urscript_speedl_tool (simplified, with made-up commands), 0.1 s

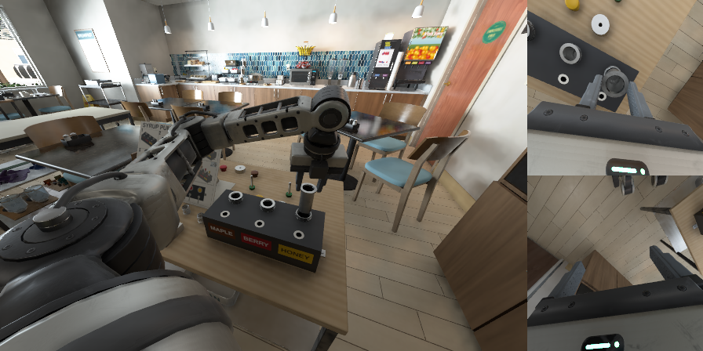R 373 32 -98, 0 100 0, -67 0 74, 110. L 117 267 368, 2 97 26, 100 1 -9, 43. Base. Head 48 32. Camera 477, 0 54 84, 100 0 0

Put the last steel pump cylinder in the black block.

right: speedl(in_tool([0.000, 0.000, 0.000, 0.00, 0.00, 0.00]), a=5)
right: rq_move(0)
left: speedl(in_tool([-0.013, 0.001, 0.052, 0.00, 0.00, 0.00]), a=5)
left: rq_move(180)
set_base([0.000, 0.000, 0.00])
set_head([0.00, 0.00])
